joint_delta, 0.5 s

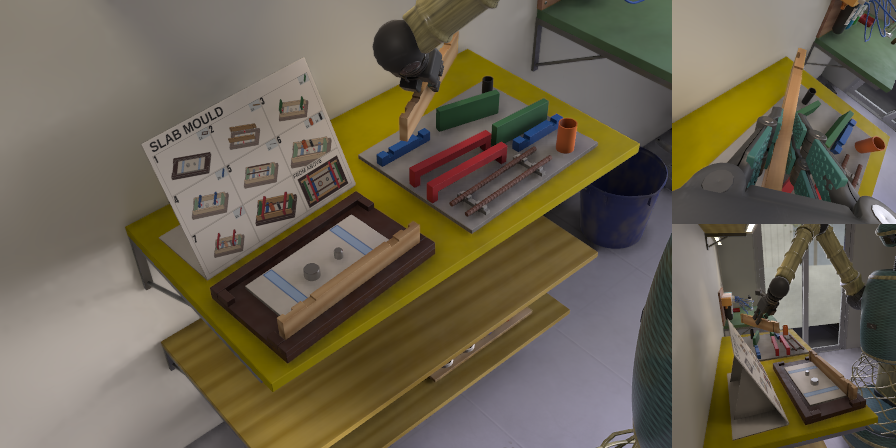R joints 147 6 23 104 110 71 131, 759 -220 182, 21 -68 -70, -96 -29 -1, 15. Torso joints 404. Base. Camera -64 958 1141, 50 -54 -68, -77 -63 -7

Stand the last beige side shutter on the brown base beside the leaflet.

R571525548623394404448485 B500500500
